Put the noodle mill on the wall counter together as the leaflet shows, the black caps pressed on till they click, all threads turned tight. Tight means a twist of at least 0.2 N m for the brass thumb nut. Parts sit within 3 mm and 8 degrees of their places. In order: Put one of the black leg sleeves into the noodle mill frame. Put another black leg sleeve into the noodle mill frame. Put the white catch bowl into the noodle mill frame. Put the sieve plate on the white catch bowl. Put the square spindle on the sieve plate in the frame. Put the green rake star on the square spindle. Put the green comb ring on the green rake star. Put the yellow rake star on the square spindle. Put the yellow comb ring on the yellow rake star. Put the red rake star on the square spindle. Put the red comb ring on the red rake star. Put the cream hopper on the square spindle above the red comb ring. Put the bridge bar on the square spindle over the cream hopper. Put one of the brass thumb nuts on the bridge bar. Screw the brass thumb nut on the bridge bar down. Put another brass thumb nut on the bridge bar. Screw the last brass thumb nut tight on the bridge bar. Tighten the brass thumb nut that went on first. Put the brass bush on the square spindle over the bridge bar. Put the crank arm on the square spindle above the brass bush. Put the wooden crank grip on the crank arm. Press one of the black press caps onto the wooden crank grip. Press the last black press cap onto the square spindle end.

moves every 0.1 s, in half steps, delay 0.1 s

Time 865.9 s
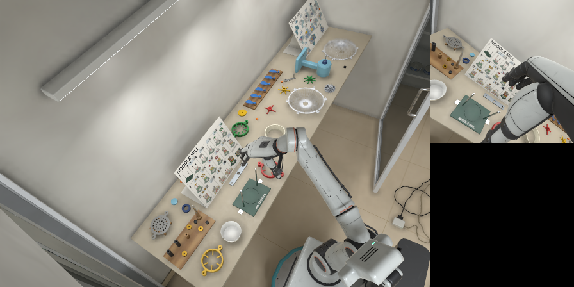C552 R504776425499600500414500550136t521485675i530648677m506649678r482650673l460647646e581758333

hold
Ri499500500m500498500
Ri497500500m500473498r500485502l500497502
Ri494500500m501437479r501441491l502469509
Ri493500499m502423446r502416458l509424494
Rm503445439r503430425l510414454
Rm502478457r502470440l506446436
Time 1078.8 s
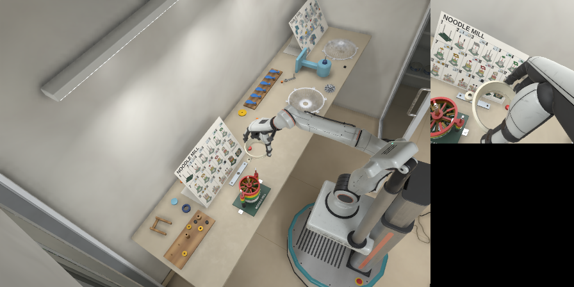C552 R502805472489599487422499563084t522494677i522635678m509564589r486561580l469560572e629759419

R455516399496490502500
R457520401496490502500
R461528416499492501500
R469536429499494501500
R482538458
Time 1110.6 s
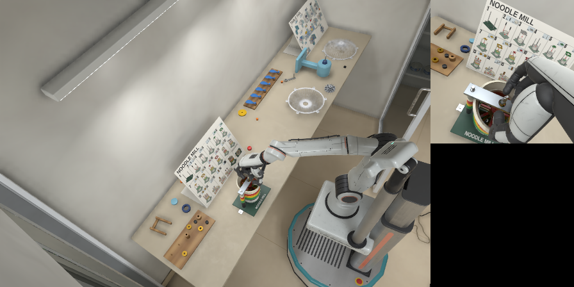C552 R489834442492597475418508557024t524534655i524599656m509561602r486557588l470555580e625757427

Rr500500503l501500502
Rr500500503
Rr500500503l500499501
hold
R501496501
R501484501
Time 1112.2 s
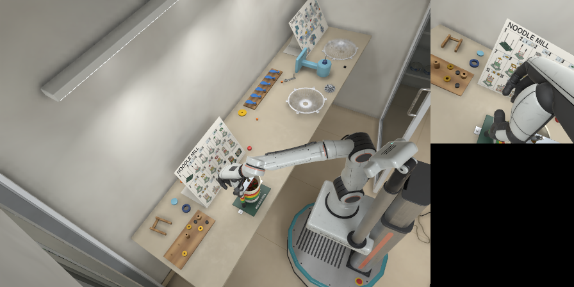C552 R465826424495599484422506562021t524537655i524596657m509562605r486557594l470555585e599756429

R419520445506504500500
R417526451506504500500
R417536460506504500500
R420546468506504500500
R422552475506504500500
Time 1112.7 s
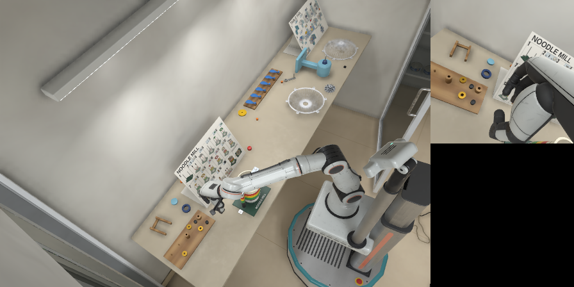C552 R441833409497599490425504566021t524537655i524596657m509562605r486557594l470555585e572764421

R425560483506504500500
R425566492506504500500
R428570497506504500500
R431570500504504501500
R439564500503504500500
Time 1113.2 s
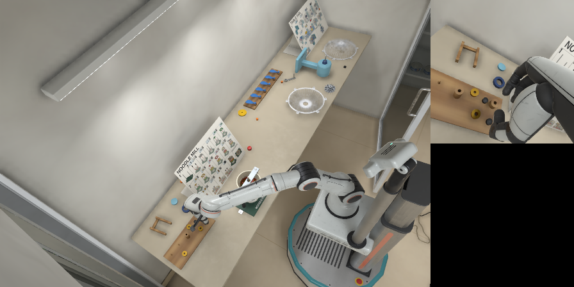C552 R420850405499600496428502569021t524537655i524596657m509562605r486557594l470555585e548782414

R446554501503504500500
R462538502503502503500
R476526502
R490508502500500503500
hold
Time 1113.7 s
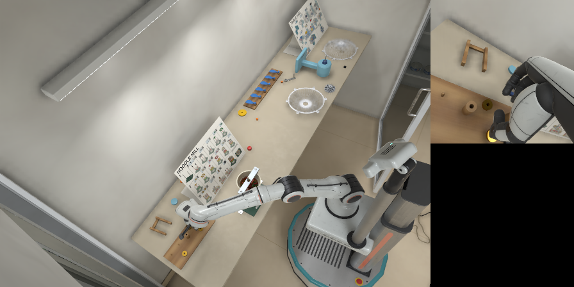C552 R407864404500600499430501571021t524537655i524596657m509562605r486557594l470555585e534800411

R501496501
hold
hold
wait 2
R504496501
hold
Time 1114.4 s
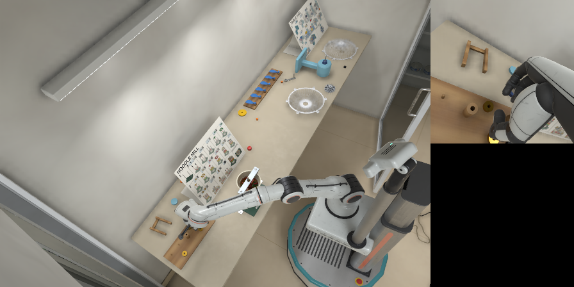C552 R407864404500600499430501571021t524537655i524596657m509562605r486557594l470555585e534800411

R504496501
hold
hold
R499510499
R497522494
R494536492
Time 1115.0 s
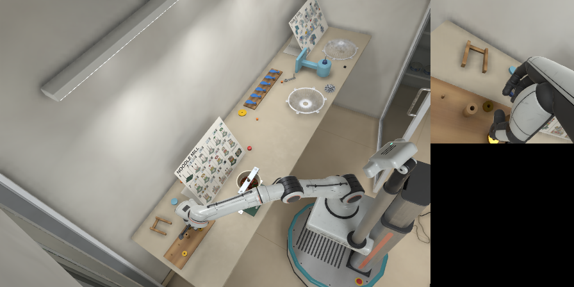C552 R406865404500600499430500571021t524537655i524596657m509562605r486557594l470555585e534801411

R494540492
R497538494
R500524497
R501510499
hold
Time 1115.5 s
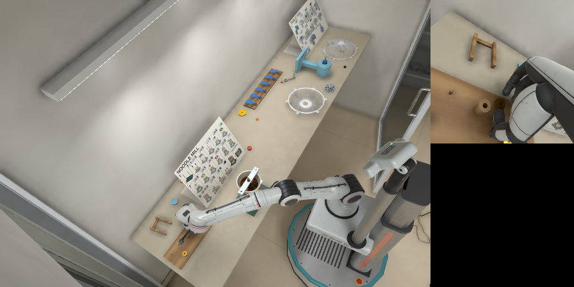C552 R405875402500600499430501571021t524537655i524596657m509562605r486557594l470555585e532805410

hold
Rt500503500i500497500
Rt501506500i501494500
hold
Rt500503500i501494500
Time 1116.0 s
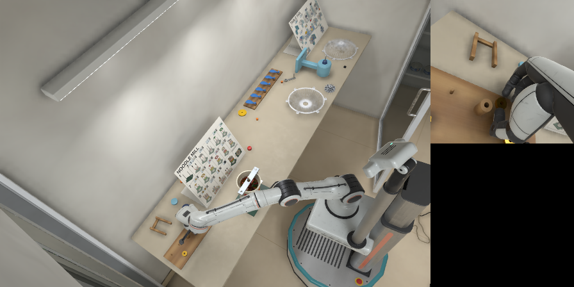C552 R405875402500600499430501571015t525541655i524592657m509562605r486557594l470555585e532805410

Ri501494500
Rt499501500i500494500
R504498501501500499500t500502500i500494500
Rt500500499i500499499
R503498500t500501498i500498498m500500499r500500499
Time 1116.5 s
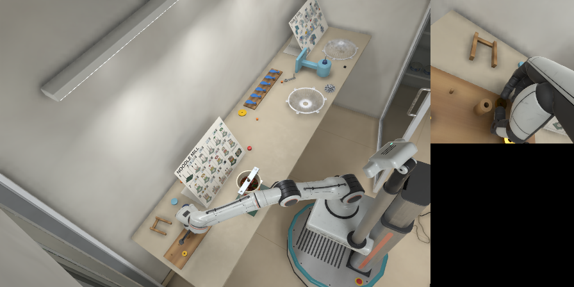C552 R405875402500600500430501571009t524543655i525585658m509562605r486557594l470555585e531805410

Rt501504498i501496497m500500496r500500496l500501497
Rt501506498i501494497m500499495l501500496
Ri501495498m500500495r500500496l501501496
Rt500506498i501494498m500500495r500500496l501501496
Rm500500496r500500496
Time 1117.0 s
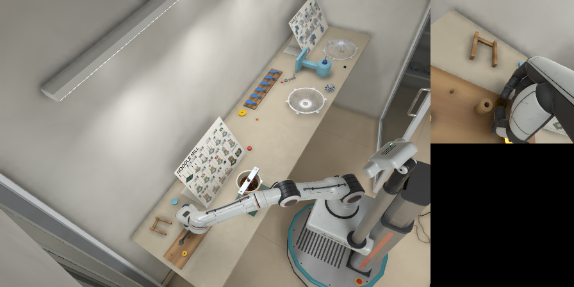C552 R405875402500600500430501571008t525544654i525584656m509562600r486557589l470556580e531806409

Rm500500496r500501496l500501497
R503494500m500500496r499501496l500501497
R504482501m500500496r499501496l500501497
R507464504499498501500m500500496r499501496l500501497
R519442512499492501500
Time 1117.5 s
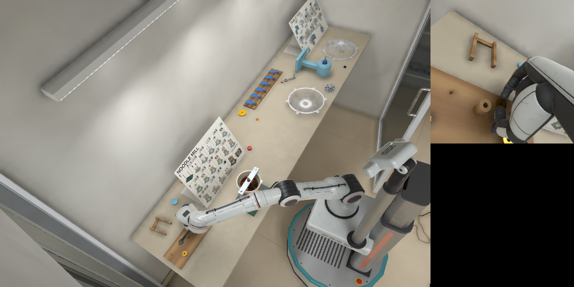C552 R405873402500600499430501571008t524544654i525584656m509562593r486558583l470558575e531806409

R533428520500484500500t501506498m500501497r500502498l500501498
R544416526500480500500
R549412530500478500500m500502498r500502498
R555408533500474500500
R556412531500474500500
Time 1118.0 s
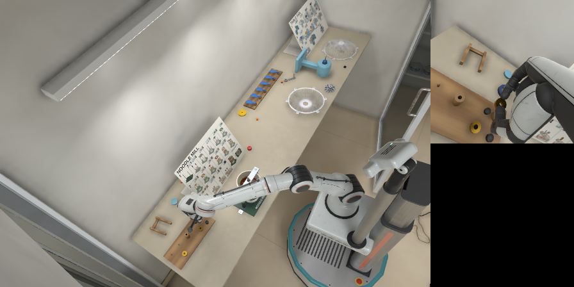C552 R415853409500600500419500558008t524544655i525584656m509564589r486560580l469559573e544786415

R559418537499474499500
R565426540499472499500
R573434545499468499500
R579444548500466500500
R580458549500466500500
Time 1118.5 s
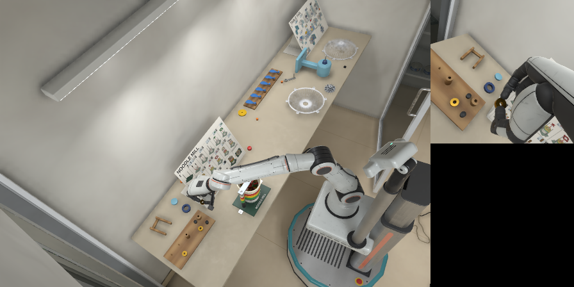C552 R432833419499600499406499533009t524544655i525584656m509564589r486560580l469559573e565767424

R585468550499464499500
R586478552500464497500
R585486553500466497500
R585488553497466497500
R586488555497464497500
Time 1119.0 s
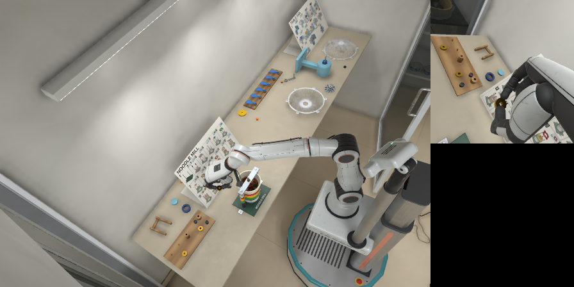C552 R454827433499600500400499500009t524544655i525584656m509564589r486560580l469559573e589758431

R588488553500464497500
R586490552500466497500
R586490552498466496500
R585490553498464496500
R585490553498464496500
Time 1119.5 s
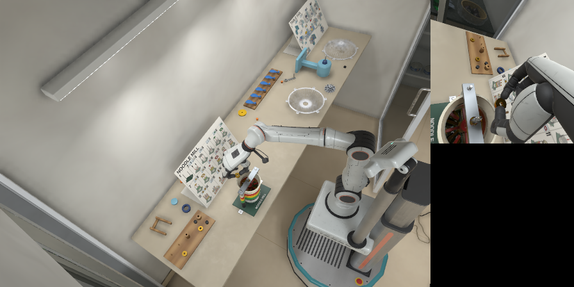C552 R477824448498600500406498467009t524544655i525584656m509564589r486560580l469559573e604756431

R583488552498464496500
R575492544498470496500
R562496537500474494500
R536510523500484494500
R510522510
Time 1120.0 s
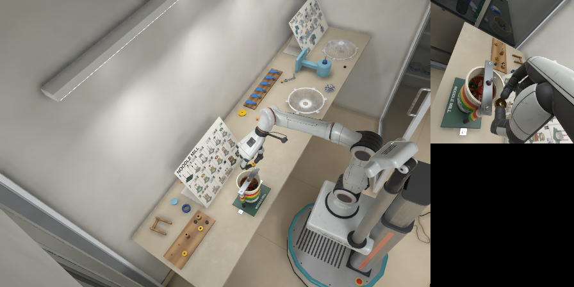C552 R496822459497600500419498441009t524544655i525584656m509564589r486560580l469559572e609756429

R501520501
hold
R501500499500500497500
hold
hold
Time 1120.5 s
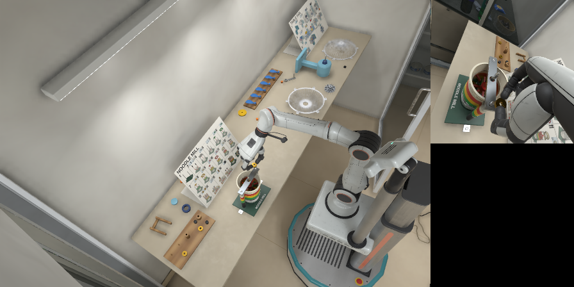C552 R496826460500600500419500441009t524544655i525584656m509564589r486560580l469559572e607756430

R504502496498500496500
R505506491497500492500
R505510489497500492500
R505512489498500493500
R504514493500500494500
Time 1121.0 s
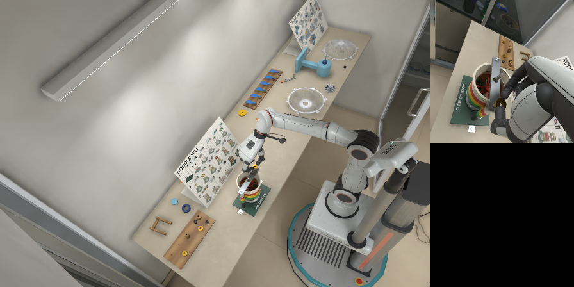C552 R497828458505600498420503441009t524544655i525584656m509564589r486560580l469559572e606756431

R503512497
R503506500
hold
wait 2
R500500500
hold
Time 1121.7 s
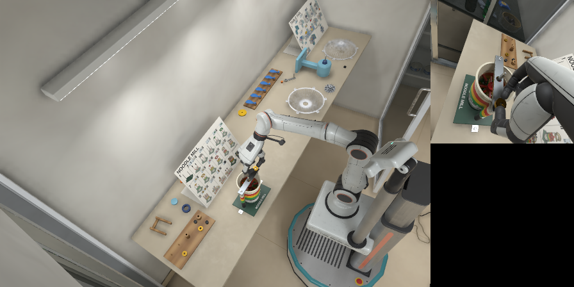C552 R498830457507600498420505441009t524544655i525584656m509564589r486560580l469559572e606756431

R500500500
hold
hold
R501500499
R503502500499504501500
R501502501499524501500
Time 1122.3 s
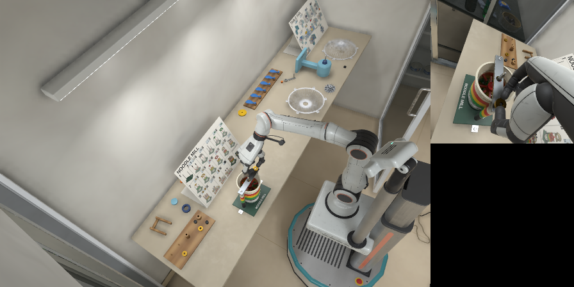C552 R498830457507600498420505441009t524544655i526584656m509564589r486560580l469559572e605756432

R501500501500544500500
R503500503501552499500
R504500501501552501500
R504500501501554501500
R504500501501554501500
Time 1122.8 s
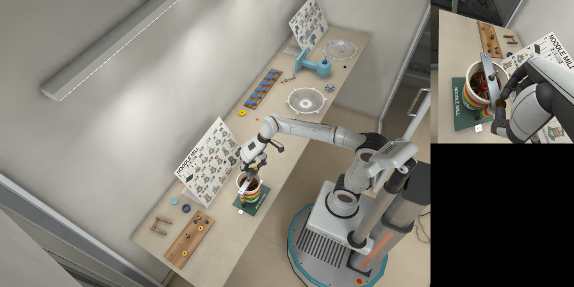C552 R498830457506600495404505474009t524544655i526584656m509564589r486560580l469559572e615756426

R504502501503554500500
R506502500503554500500
R506502500503554500500
R506502500503554500500
R506502500501552499500
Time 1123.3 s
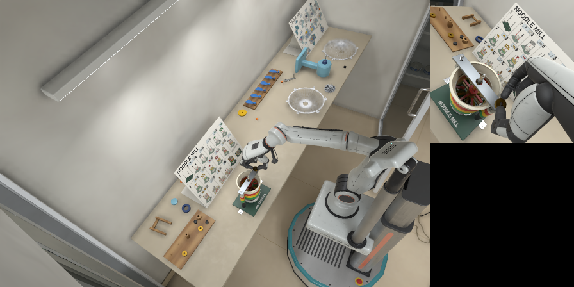C552 R498830458504600493403505525009t524544654i525584656m509564589r486560580l469559572e625758423

R503502500500548500500t501505498i501496498
R503502500503530500500t500501499i500498499
R503500500503512500500t500499500i500501500
Rt500498500i500501500
Rt500497500i500502500
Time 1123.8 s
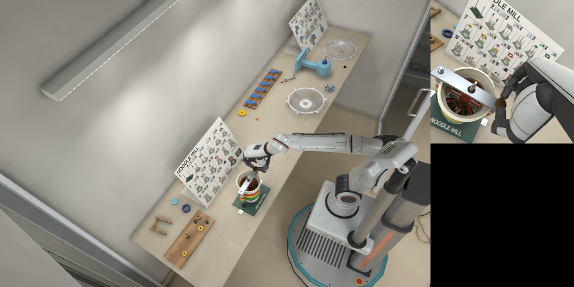C552 R499831458501600493417505556009t524544654i525585656m509564589r486560580l469559572e628758425

Rt500497500i499503500
R500500500t500496500i499507500m500499503r500499502l500499502
Rt500499500m500499508r500496504l500499504
Rm500499508r500498508l500498504
Rm500500509r500499506l501498508
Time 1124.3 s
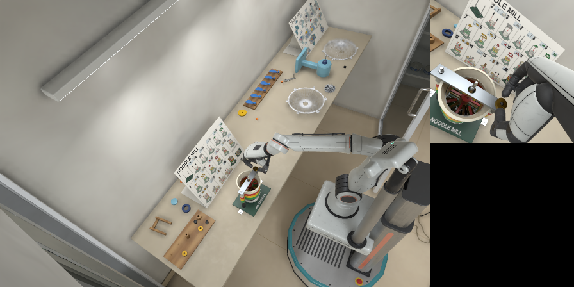C552 R499831458501600493417505556016t524540654i525592656m509563592r486558582l469558574e628758425

Rm500500508r500500504
Rm500499507r500500503l500501504
Rr500500503l501500503
Rt501500500r500500503
Rr500500503
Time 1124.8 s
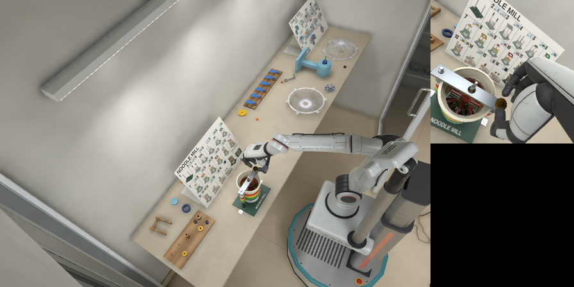C552 R499831458501600493417505556015t524541654i525593656m509562604r486557590l469557582e628758425

Rt500497500i499503500r500500503l500499501
R504498498t499491501i499508500m500500501
R506496497t496487510i497513510
R507494496503500500500t496486517i497516520
R507494496t498486519i498515519l501500500
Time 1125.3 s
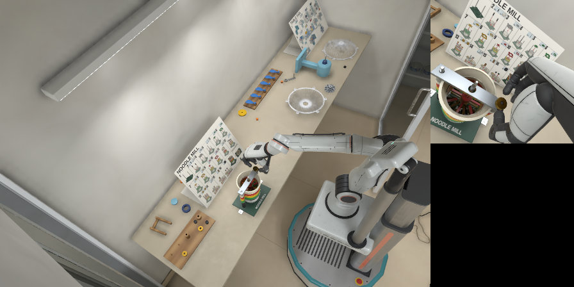C552 R499830457501600493417505556028t523532657i523601659m509562605r486557594l469555585e629758425

R507494496503500500500t502490512
R507494496t501495505
R507494496501500501500t501497501
R507494496501500501500t501499500
R507494496503500500500t500499500
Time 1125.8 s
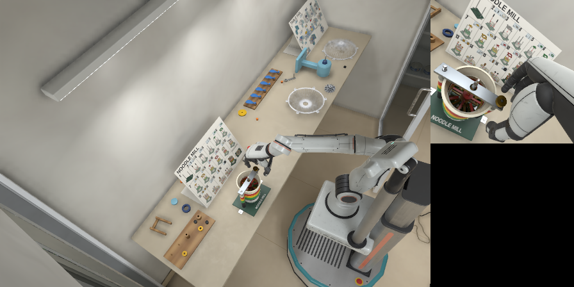C552 R501829456501600495417503556050t522518677i521616678m509562605r486557594l470555585e631759425

R507494496t499500500
R507494496503500500500
R506494497
R506494497
R507496496501498501500
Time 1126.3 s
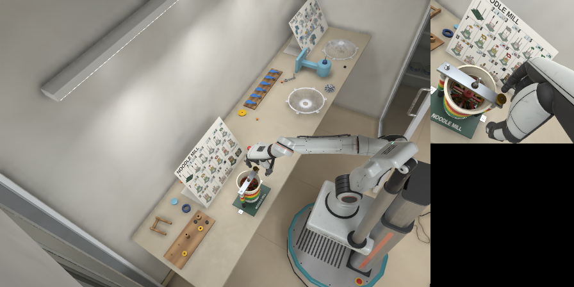C552 R502828455500600497417502556051t521517676i521616678m509562605r486557594l470555585e634760425

R507496496
R508494497503500500500
R520496502
R534498505
R540498502
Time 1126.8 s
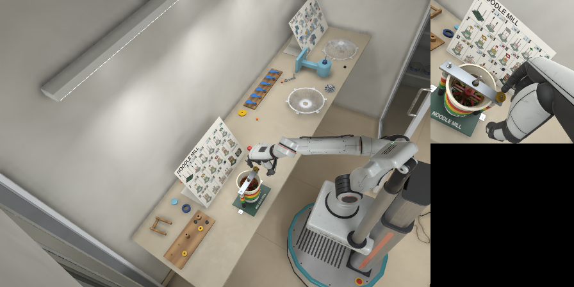C552 R505827454500600499417500556051t521517676i521616678m509562605r486557594l470555585e637761425

R535498495
R528498485
R521498475i502495499
R509498467i502494499
R495498465i503495500
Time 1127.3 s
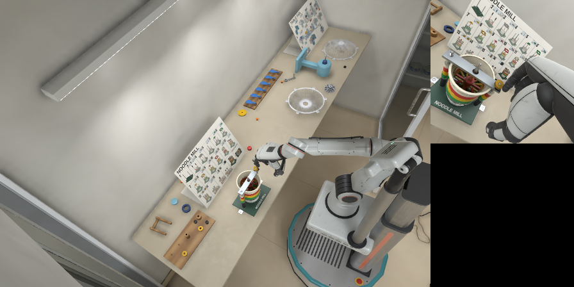C552 R513826453499600499417500556052t521517676i520619678m509562605r486557594l470555585e646764424

R481498468i504497501
R470500477
R467500491i501503500
R468502505i500505500
R472502518i500507500
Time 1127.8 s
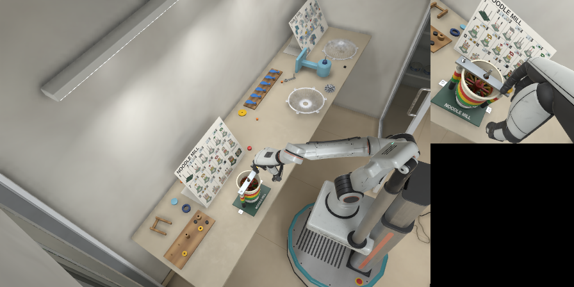C552 R509826446500600500417500556047t521517676i523609678m509562605r486557594l470555585e642762428

R479502527i499509501
R492500534i498509500
R504500537i497508500
R519498532i497503500
R529498522i498500500
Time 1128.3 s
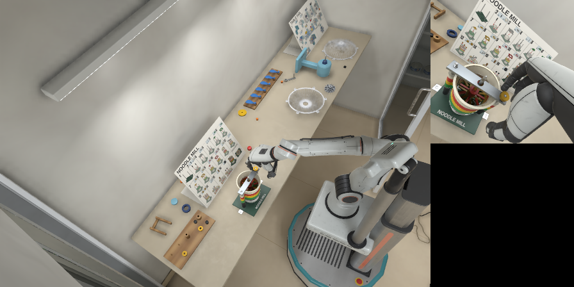C552 R505826452500600499417501555053t521517676i522620678m509562605r486557594l470555585e637761426

R533498509i500497500
R532500498i500495500
R525500485i501495500
R519500474i501493500
R508500469i502494500
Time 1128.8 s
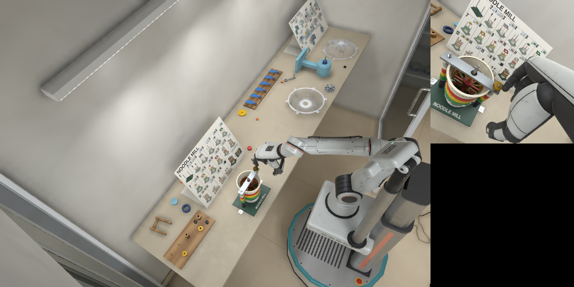C552 R512826454499600499417500556053t521517676i520620678m509562605r486557594l470555585e645764424

R496500466
R481500468
R470502477i503501501
R467502491i502502500
R468502505i501505500
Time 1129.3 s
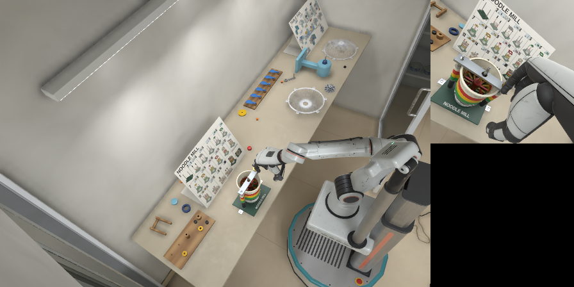C552 R511826446500600500417500556048t521517676i522610678m509562605r486557594l470555585e644763428

R472502518i500507500
R479502527i499509501
R492500534i498509501
R505500538i498508500
R519500532i498503499
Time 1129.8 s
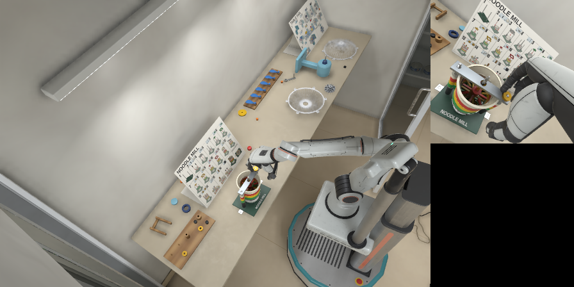C552 R504826450500600499417501555051t521517676i523617679m509562605r486557594l470555585e637761427

R527498521i498500499
R530498509i499498500
R532500498i499496500
R528498485i500496500
R521500475i501494500
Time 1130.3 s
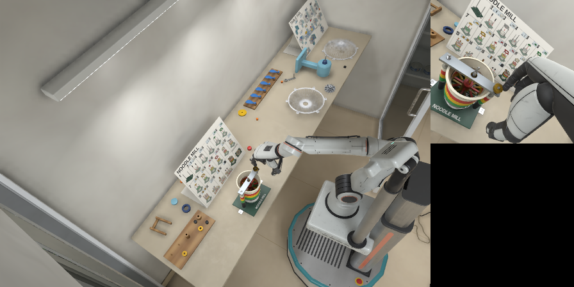C552 R511827455499600499417500556054t521517676i520622678m509562605r486557594l470555585e643763424

R508500469i502494500
R496500466i502494501
R481500468i503496501
R470502477i503500501
R466502489i502502500
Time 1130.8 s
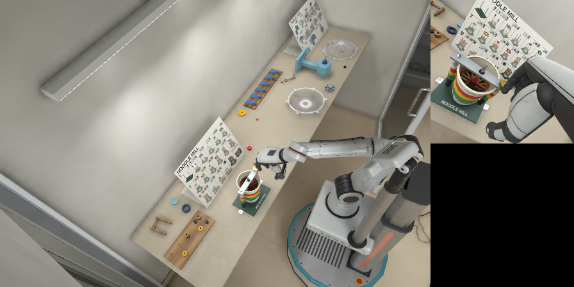C552 R513826448499600500418500557049t521517676i520612678m509562605r486557594l470555585e646764427

R466502504i502505500
R471502519i501508500
R478502529i500509501
R492500534i499509500
R505500535i498508500
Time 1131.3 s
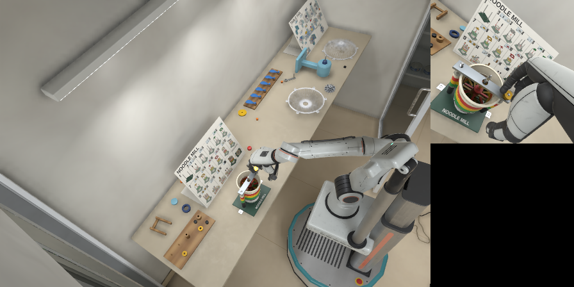C552 R505826448500600499417501555049t521517676i524612678m509562605r486557594l470555585e638761427

R518500531i498504500
R526498522i498500500
R531498511i498498500
R532500498i498496500
R528500485i499496500
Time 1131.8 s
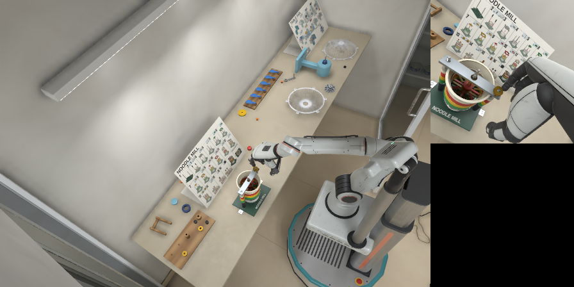C552 R509827455500600499417500556053t521517676i521621678m509562605r486557594l470555585e641762424

R521500475i501494500
R508500469i502495500
R495500468i502495500
R482500469i503496500
R470502477i503500500
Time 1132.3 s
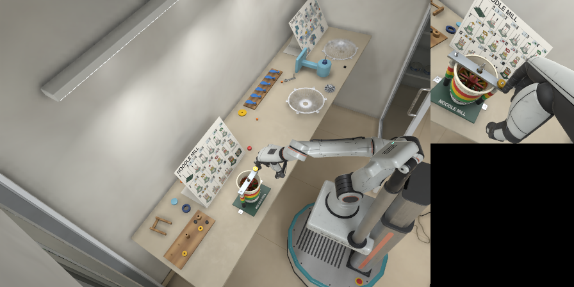C552 R514826449499600500418499557050t521517676i519614678m509562605r486557594l470555585e647764426

R464502491i502502500
R468502505i502505500
R474502519i501507500
R479500527i500508500
R492500534i498509501
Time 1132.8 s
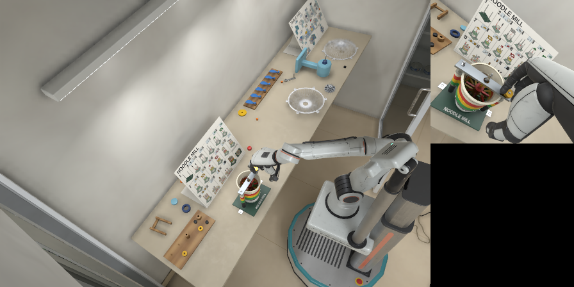C552 R506826447500600499417501556048t521517676i524610677m509562605r486557594l470555585e639761428

R502500535
R508500524i497503500
Ri498500500
Ri499497500
hold
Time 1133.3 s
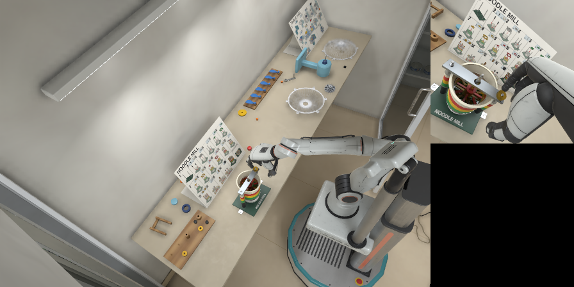C552 R505827453500600499417501556053t521517676i521620678m509562605r486557594l470555585e638761425

Ri500496500
Ri501496500
R506500506
R516500512
R527498512i500496499
R533500503i500495499
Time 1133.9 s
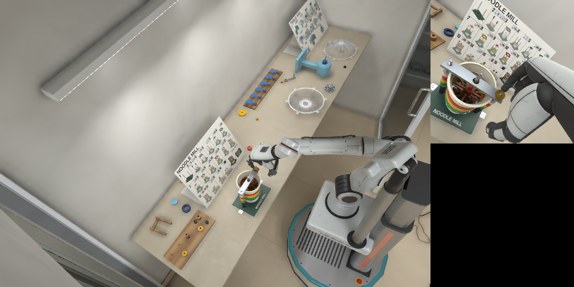C552 R506827454500600499417500556052t521517676i522618678m509562605r486557594l470555585e639761425

R534500491
R526500478i500494500
R516502471i501494500
R503502467i501494500
R491504466
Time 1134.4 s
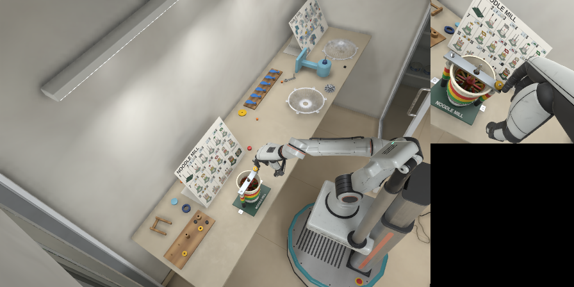C552 R513826452499600500417499556051t521517676i519616677m509562605r486557594l470555585e646764425

R477504472i502499501
R470502485i501503501
R469498498i500505501
R472500512i500508500
R477502525i499509500
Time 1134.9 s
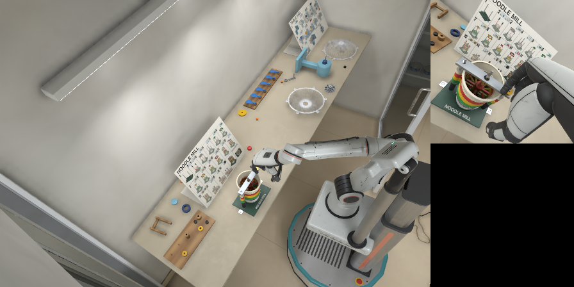C552 R508826446500600500417500556047t521517676i522609678m509562605r486557594l470555585e641762428

R487502531i499509500
R499500535i498508500
R504498531
R498494520i499499500
R493492510i500497500
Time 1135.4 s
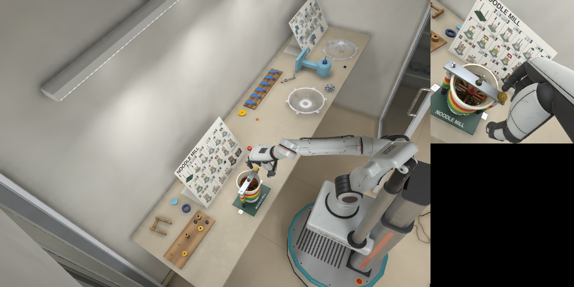C552 R505826453500600499417501555053t521517676i521620678m509562605r486557594l470555585e637760426

Ri501496500
hold
hold
hold
R500484500
R493470493500498500500t500503500i500497500
